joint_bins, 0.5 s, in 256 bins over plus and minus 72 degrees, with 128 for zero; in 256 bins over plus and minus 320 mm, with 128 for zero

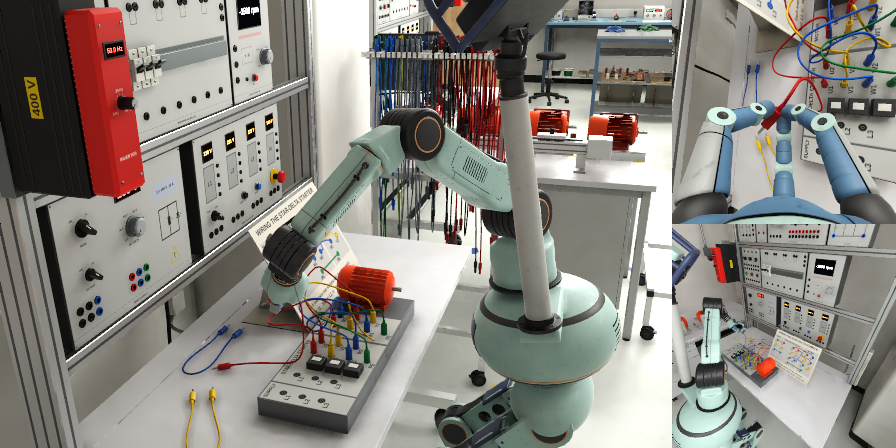R joints -57 41 77 -47 84 -72, 399 354 222, 37 -58 -72, -71 33 -63, 5, tips 0 -21 146, 5 1 146, -5 3 147. Torso joints 219. Base. Camera -168 1511 881, 33 -87 -36, -94 -34 -3

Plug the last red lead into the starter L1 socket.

121 147 123 110 144 81 26 128 128 128 128 128 128 128 128 128 128 128 128 128
